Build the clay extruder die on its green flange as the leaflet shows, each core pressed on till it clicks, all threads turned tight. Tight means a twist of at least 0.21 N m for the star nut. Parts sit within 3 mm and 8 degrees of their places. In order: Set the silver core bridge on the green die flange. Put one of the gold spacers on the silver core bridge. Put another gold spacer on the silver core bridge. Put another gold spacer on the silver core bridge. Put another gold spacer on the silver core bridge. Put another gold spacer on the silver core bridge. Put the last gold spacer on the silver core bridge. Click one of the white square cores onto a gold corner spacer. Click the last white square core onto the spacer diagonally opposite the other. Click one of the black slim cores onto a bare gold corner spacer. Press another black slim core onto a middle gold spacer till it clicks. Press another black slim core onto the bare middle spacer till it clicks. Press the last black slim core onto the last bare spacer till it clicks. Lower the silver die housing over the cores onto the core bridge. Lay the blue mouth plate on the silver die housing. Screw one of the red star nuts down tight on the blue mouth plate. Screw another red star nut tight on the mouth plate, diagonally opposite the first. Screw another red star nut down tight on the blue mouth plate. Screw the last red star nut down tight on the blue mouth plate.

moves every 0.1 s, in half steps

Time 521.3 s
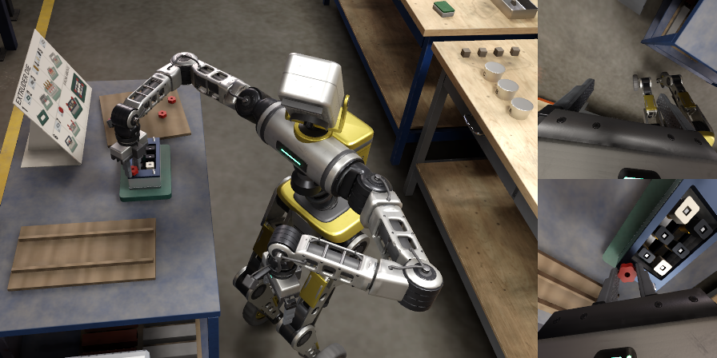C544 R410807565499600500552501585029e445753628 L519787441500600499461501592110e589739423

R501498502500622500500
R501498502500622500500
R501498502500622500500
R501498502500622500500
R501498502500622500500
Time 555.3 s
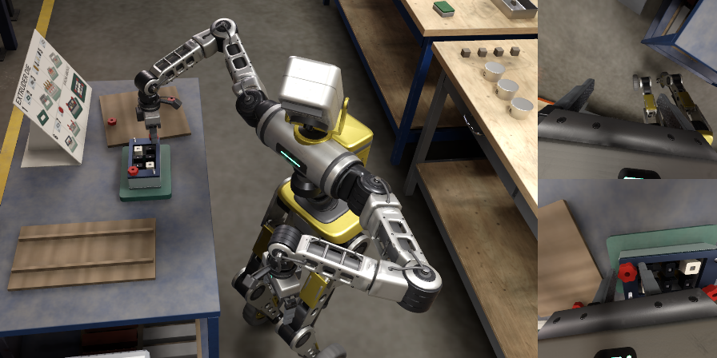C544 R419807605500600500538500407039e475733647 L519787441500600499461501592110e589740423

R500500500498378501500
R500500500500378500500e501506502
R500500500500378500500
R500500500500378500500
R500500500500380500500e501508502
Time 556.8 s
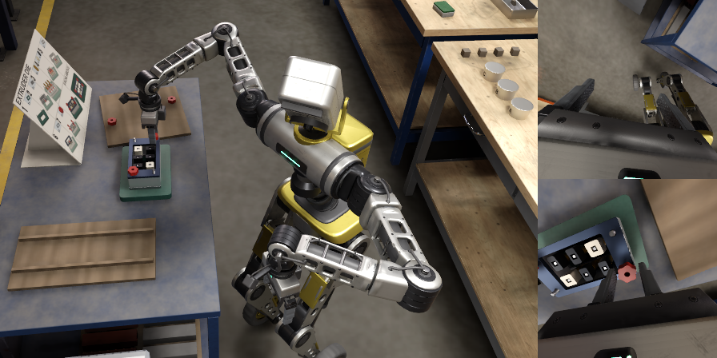C544 R419807605500600500497500600039e475737648 L519787441500600499461501592110e589740423

hold
hold
hold
R500502500
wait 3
R500500500500506500461
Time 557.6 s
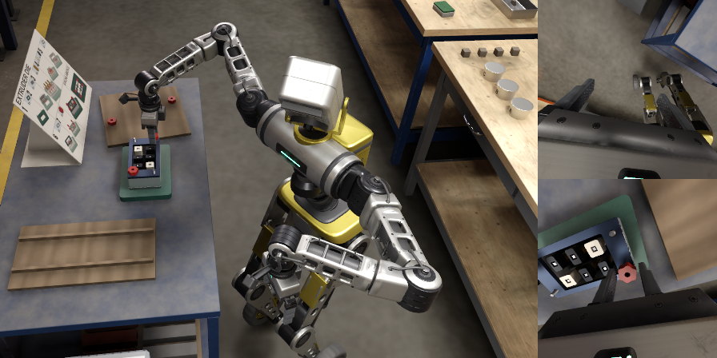C544 R419807605500600500497500600039e475737648 L519787441500600499461501592110e589740423

R500500500500514500500
R500500500500536500500
R500500500500562500500
R500500500500590500500
R500500500500610500500e500500500
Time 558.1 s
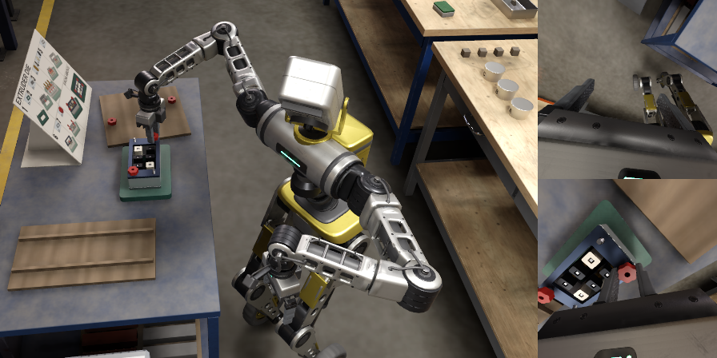C544 R419807605500600500540500592029e475736648 L519787441500600499461501592110e589740423

R500500500500620500500
R500500500500622500500
R500500500500622500500e502498501
R500500500500622500500
R500500500500622500500
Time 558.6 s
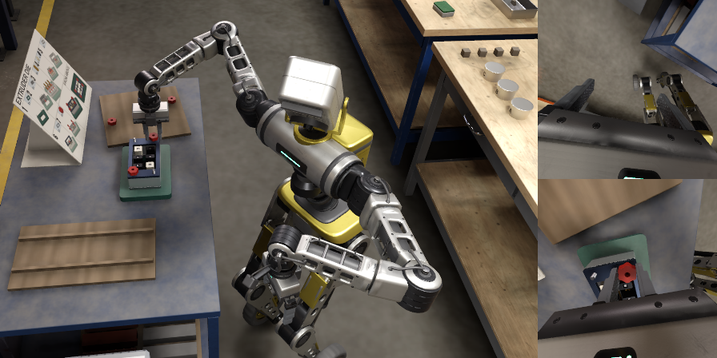C544 R419807605500600500600500505029e475735648 L519787441500600499461501592110e589740423

R500500500500622500500
R500500500500622500500e502494499
R500500500500622500500
R500500500500622500500e502500501
R500500500500622500500
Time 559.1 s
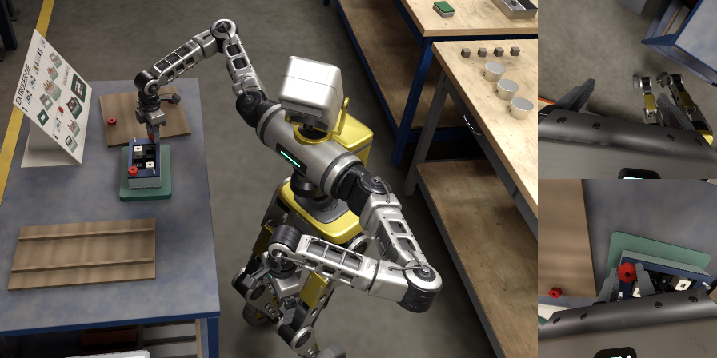C544 R419807605500600500548500412029e475734647 L519787441500600499461501592110e589740423

R500500500500622500500
R500498500500622500500
R502498499500622500500e499496498
R502498499500622500500
R502498499500622500500
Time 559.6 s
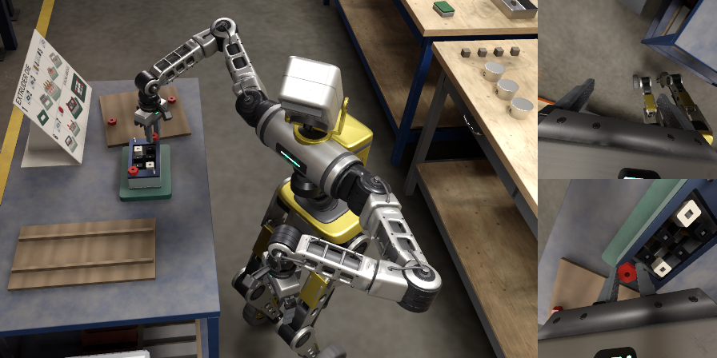C544 R419807605500600500451500413029e475732647 L519787441500600499461501592110e589740423

R502498499500622500500e497496497
R500498500500622500500
R500498500500622500500
R500498500500622500500e497494497
R500498500500614500500
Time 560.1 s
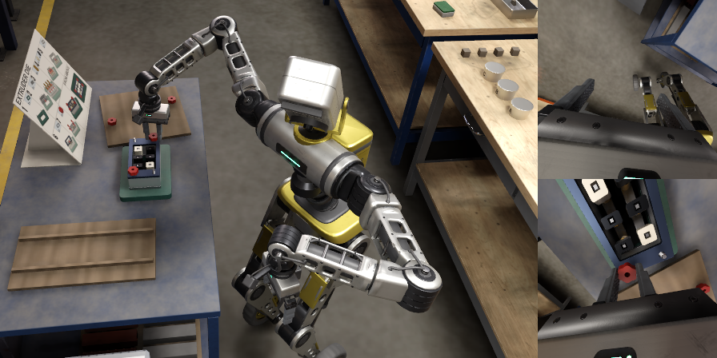C544 R419807605500600500401500517029e474730646 L519787441500600499461501592110e589740423

R500498500500572500500
hold
R500498500500504500500
hold
R500498500500500500510
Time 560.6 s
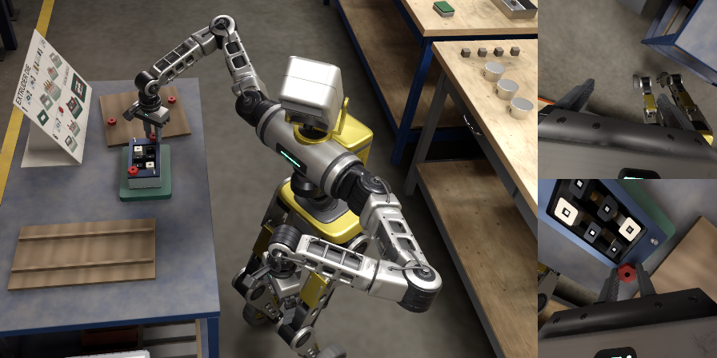C544 R419807605500600500412500547029e474729646 L519787441500600499461501592110e589740423

R500498500500494500500
R500500500500484500500
R500500500500462500500
R500500500499436498500e501510504
R502500499499410498500
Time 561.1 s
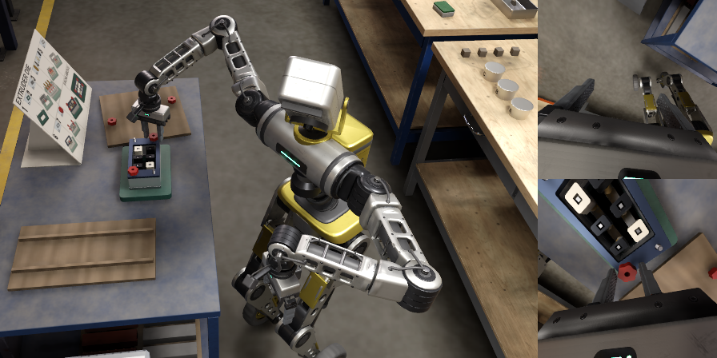C544 R419807605500600500404500529039e474730646 L519787441500600499461501592110e589740423

R500500500500390500500
R500500500500380500500
R500500500500378500500e504510505
R500500500500378500500
R500500500500378500500
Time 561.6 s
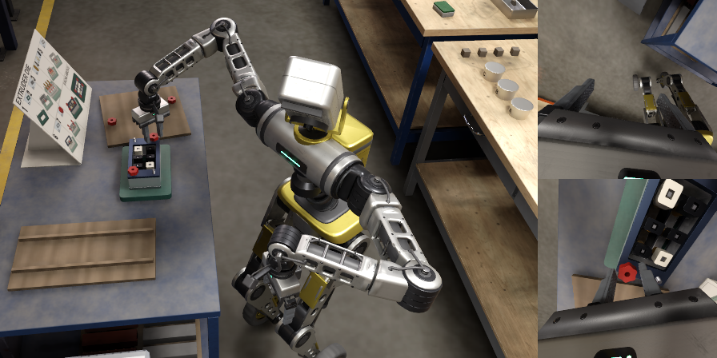C544 R419807605500600500434500425039e475732647 L519787441500600499461501592110e589740423

R500500500500378500500
R500500500500378500500e503508503
R500500500500378500500
R500500500500378500500
R500500500500378500500e503506503
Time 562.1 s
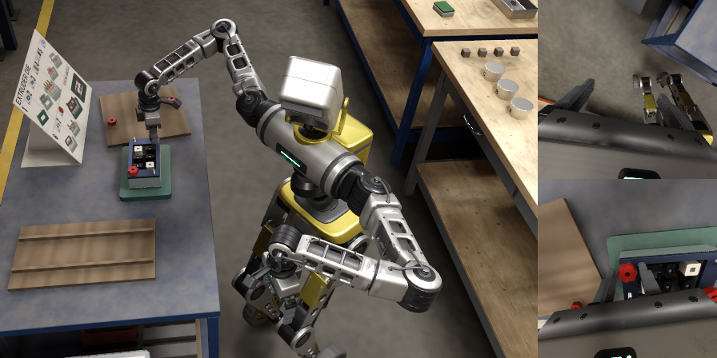C544 R419807605500600500540500408039e475733647 L519787441500600499461501592110e589740423

R500500500500378500500
R500500500500378500500
R500500500500378500500e501508502
R500500500500378500500
R500500500499378498500
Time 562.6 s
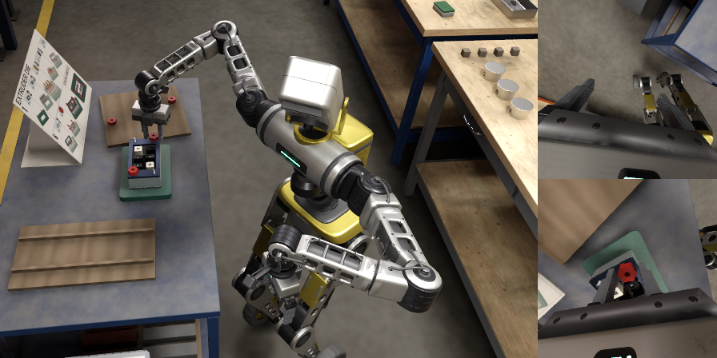C544 R419807605500600500600500496039e475735648 L519787441500600499461501592110e589740423

R500500500499378498500
R500500500500378500500e501508502
R500500500500378500500
R500500500500378500500
R500500500500378500500e500504500
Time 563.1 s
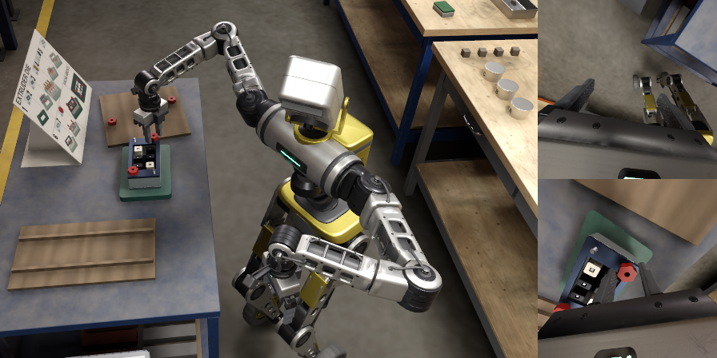C544 R419807605500600500547500588039e475736648 L519787441500600499461501592110e589740423

R500500500500386500500
R500500500500428500500
R500500500500472500500
hold
hold
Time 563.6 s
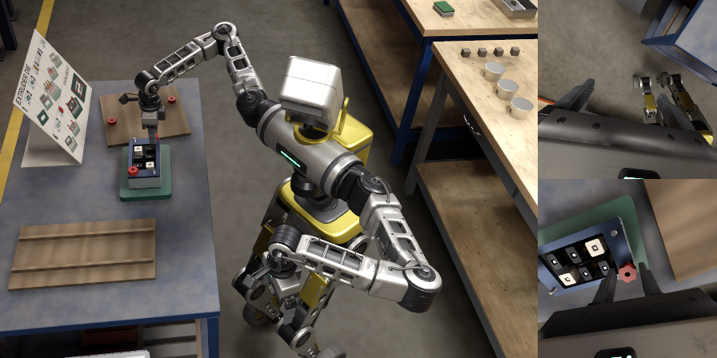C544 R419807605500600500494500600039e475736648 L519787441500600499461501592110e589740423

R500500500500508500461
R500500500500516500500
R500500500500536500500
R500500500500560500500e500502500
R500500500500586500500
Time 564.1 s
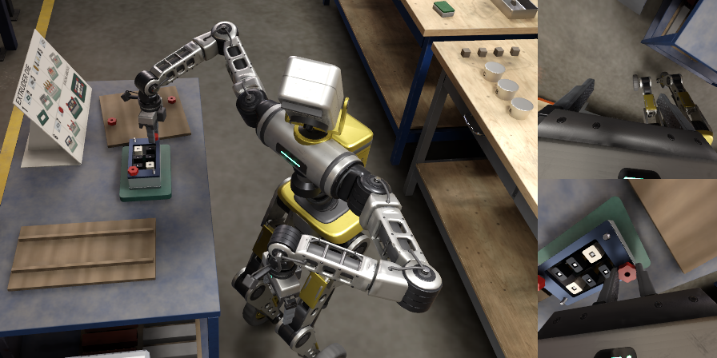C544 R419807605500600500520500598029e475736648 L519787441500600499461501592110e589740423

R500500500500604500500
R500500500500614500500e500498500
R500500500500614500500
R500500500500614500500
R500500500500614500500e500498500
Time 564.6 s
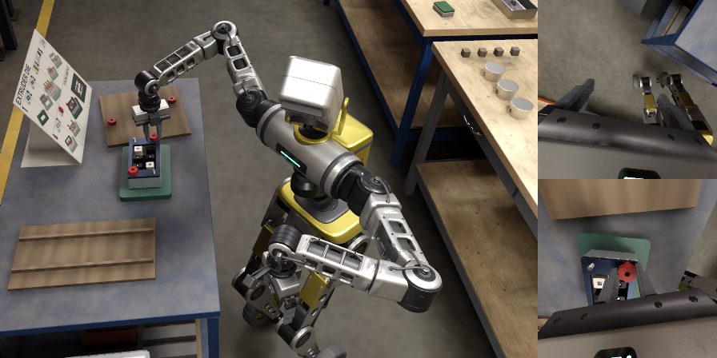C544 R419807605500600500593500536029e475735648 L519787441500600499461501592110e589740423

R500500500500614500500
R500500500500614500500
R500500500500614500500
R500500500500614500500e502500501
R500500500500614500500
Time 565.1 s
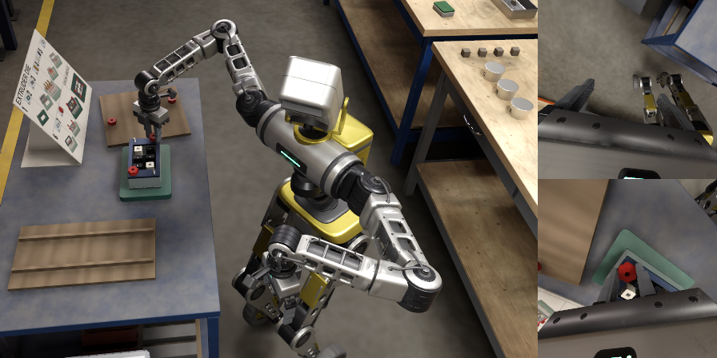C544 R419807605500600500584500445029e475734647 L519787441500600499461501592110e589740423

R500500500500614500500
R500500500500616500500
R500500500500616500500e502498501
R500500500500614500500
R500500500500614500500
